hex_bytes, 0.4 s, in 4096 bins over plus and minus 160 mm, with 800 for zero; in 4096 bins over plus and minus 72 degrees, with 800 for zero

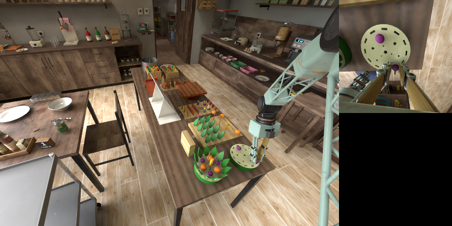R 527 742 466, 4 95 -32, 99 0 13, 27. Base. Camera 788, 0 64 77, 100 0 0

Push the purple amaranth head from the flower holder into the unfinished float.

78380168A8238217C6DC9800800800
